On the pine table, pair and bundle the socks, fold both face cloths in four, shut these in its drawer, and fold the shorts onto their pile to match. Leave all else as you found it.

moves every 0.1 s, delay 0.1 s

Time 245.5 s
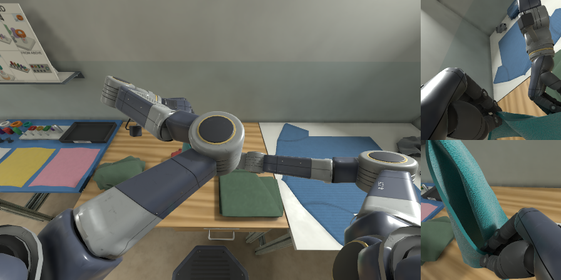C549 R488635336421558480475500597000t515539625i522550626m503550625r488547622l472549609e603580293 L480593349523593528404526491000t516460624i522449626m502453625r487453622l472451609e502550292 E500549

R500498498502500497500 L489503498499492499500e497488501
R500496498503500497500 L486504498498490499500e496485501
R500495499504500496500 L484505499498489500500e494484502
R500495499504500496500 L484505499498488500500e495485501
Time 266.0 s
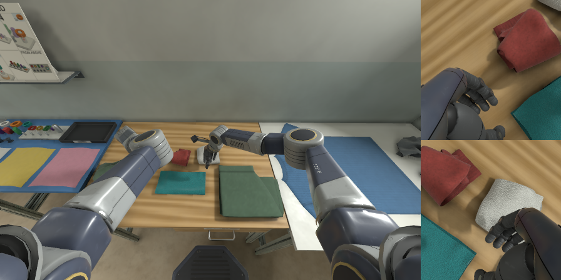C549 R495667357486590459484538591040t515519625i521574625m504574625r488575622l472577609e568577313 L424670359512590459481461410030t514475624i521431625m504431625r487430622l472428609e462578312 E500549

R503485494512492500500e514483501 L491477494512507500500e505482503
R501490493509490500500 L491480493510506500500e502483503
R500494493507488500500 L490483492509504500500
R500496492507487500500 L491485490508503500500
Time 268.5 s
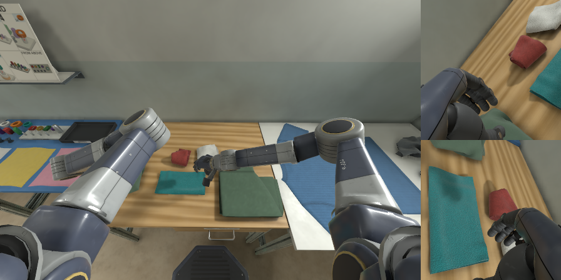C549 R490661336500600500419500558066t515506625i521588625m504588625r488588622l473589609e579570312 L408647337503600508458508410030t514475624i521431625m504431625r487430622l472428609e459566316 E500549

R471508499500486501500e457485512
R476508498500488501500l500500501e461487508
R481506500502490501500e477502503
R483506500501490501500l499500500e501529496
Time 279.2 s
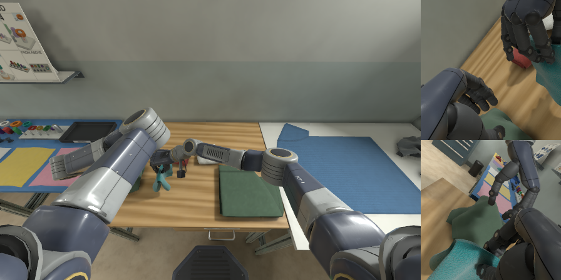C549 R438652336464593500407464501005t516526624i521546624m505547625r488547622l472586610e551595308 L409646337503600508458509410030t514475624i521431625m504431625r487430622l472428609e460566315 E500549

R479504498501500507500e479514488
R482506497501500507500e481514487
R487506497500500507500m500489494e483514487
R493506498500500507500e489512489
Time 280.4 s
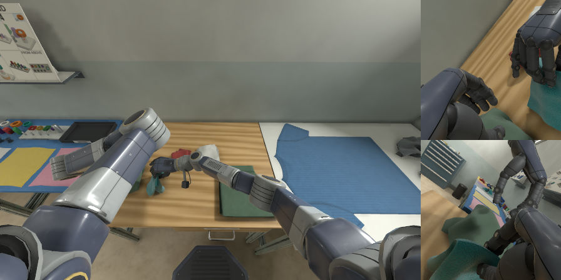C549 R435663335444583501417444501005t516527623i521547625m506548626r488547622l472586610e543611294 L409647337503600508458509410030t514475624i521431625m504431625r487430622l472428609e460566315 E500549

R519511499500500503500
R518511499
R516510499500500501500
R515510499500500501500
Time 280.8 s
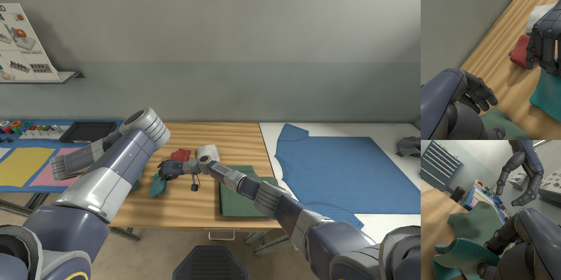C549 R444669335441581501419441501005t516527623i521547625m506548626r488547622l472586610e548616290 L409647337503600508458509410030t514475624i521431625m504431625r487430622l472428609e460566316 E500549

R515509498
R515509498500499501500
R515509499
R515509499500500501500e505501499
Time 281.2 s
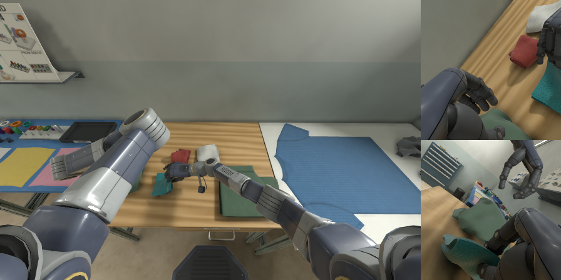C549 R449673335440580500420440500005t516527623i521547625m506548626r488547622l472586610e550617288 L409647337503600508458509410030t514475624i521431625m504431625r487430622l472428609e460566316 E500549

R515508498e506501499
R514507498500500501500
R513506499
R513506499500500501500
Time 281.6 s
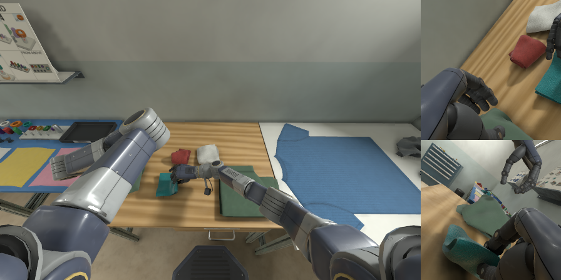C549 R456677335439579500421439500005t516527623i521547625m506548626r488547622l472586610e553619287 L409647337503600508458509410030t514475624i521431625m504431625r487430622l472428609e460566316 E500549

R513505499
R512504499
R511504499
R511504498
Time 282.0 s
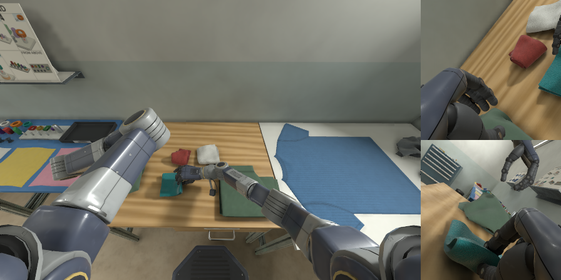C549 R461680335438579500421438501005t516527623i521547625m506548626r488547622l472586610e554620285 L409647337503600508458509410030t514475624i521431625m504431625r487430622l472428609e460566316 E500549

R511503498
R510503499
R510503499
R509502499
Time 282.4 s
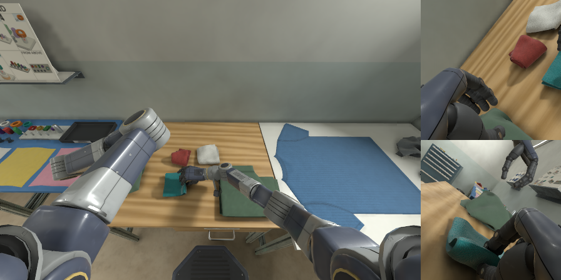C549 R465681335438579500421438501005t516527623i521547625m506548626r488547622l472586610e556620284 L409647337503600508458509410030t514475624i521431625m504431625r487430622l472428609e460566316 E500549

R508501498
R506501499
R504500499
hold
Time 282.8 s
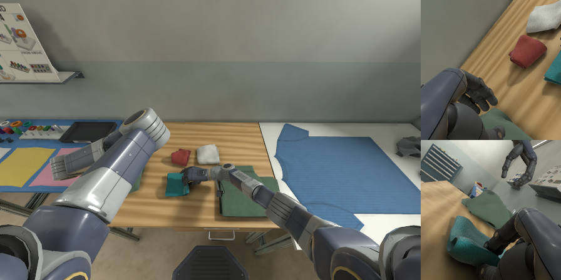C549 R468682335438579500421438501005t516527623i521547625m506548626r488547622l472586610e557621284 L408647337503600508458509410030t514475624i521431625m504431625r487430622l472428609e460566316 E500549

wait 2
Rt503528490i498485493m499492495r499503500l500499500
Rt501514496i499502499m499507499r499511501l500497500
Rt500497500i500521501m499519499r499521502
Rt500490501i501524501m500523501r500521500l500495500
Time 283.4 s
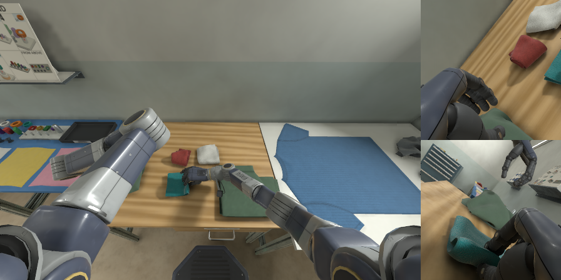C549 R468682335438579500421438500007t515528623i520549625m504550626r487550622l472584610e557621284 L409647337503600508458509410030t514475624i521431625m504431625r487430622l472428609e460566316 E500549

R501499499t500487502i500521500m500517499r500515499
Ri500513499m500511499r501508499
Rt500498500i500505499r501506500l500498499
Ri500501500m500502500
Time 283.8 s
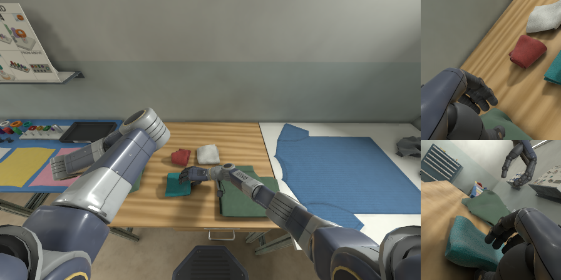C549 R468682335438579500421438501041t515518625i521574626m504573625r487572622l472579610e557621284 L409647337503600508458509410030t514475624i521431625m504431625r487430622l472428609e460566316 E500549

hold
hold
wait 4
R501498499
hold
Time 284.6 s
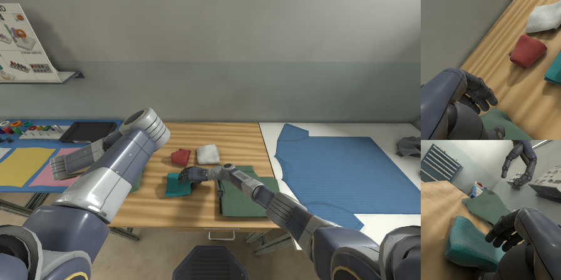C549 R468682335438579500421438501042t515518624i521576626m504575625r488576622l472578609e557621284 L409647337503600508458509410030t514475624i521431625m504431625r487430622l472428609e460566316 E500549

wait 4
R501498499
hold
hold
R503498498
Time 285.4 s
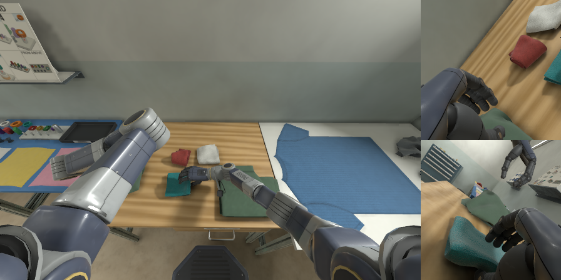C549 R468682335438579500421438500042t515518624i521576626m504575625r488576622l472578609e558621283 L409647337503600508458509410030t514475624i521431625m504431625r487430622l472428609e460566316 E500549

R506496498
R510494499
R513492499
R513491499e514499498
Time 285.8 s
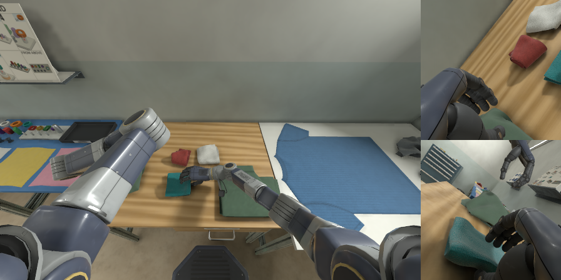C549 R471680335438579500421438501042t515518624i521576626m504575625r488576622l472578609e561621282 L409647337503600508458509410030t514475624i521431625m504431625r487430622l472428609e460566316 E500549

R513491499
R513490499
R512490498
R511490498500502499500
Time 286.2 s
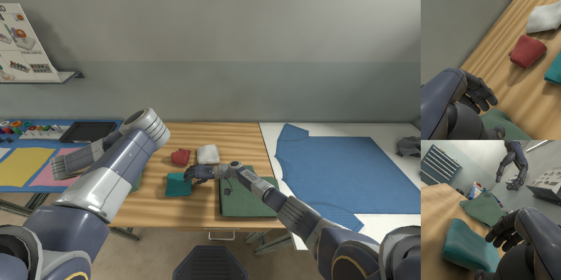C549 R476676335438579500421438501042t515519624i521576626m504575625r488576622l472578609e567622280 L408647337503600508458508410030t514475624i521431625m504431625r487430622l472428609e459566316 E500549

R511490497499505497500
R510489495498509495500
R509489493498512494500
R509488491498514493500e518504475
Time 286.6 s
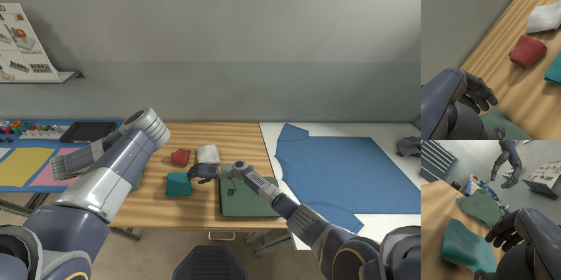C549 R481672334443582505418443510042t515519624i521576626m504575625r488576622l472578609e575624270 L408647337503600508458509410030t514475624i521431625m504431625r487430622l472428609e459566315 E500549

R508488489498514493500e519501477
R507488486498513493500
R506488484498513493500
R506487483497514494500
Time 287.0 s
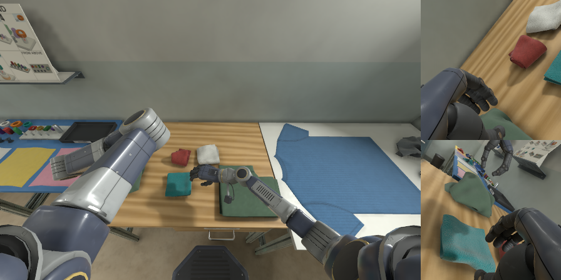C549 R485668331453587513417452527042t515519624i521576626m504575625r488576622l472578609e581625262 L408647337503600508458509410030t514475624i521431625m504431625r487430622l472428609e459566316 E500549

R506487481497513494500
R505488480498512493500
R504489482498512493500
R503491487498510495500
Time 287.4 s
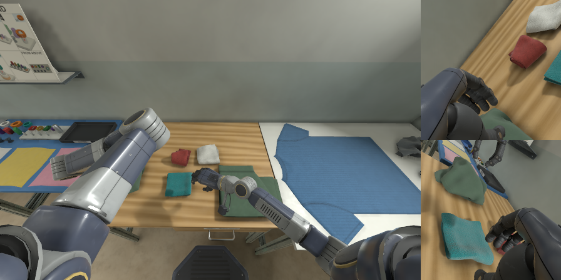C549 R488661322466592519421461547042t515519624i521576626m504575625r488576622l472578609e583627247 L408647337503600508458508410030t514475624i521431625m504431625r487430622l472428609e459566316 E500549

R502494491499507496500
R502498495
hold
hold
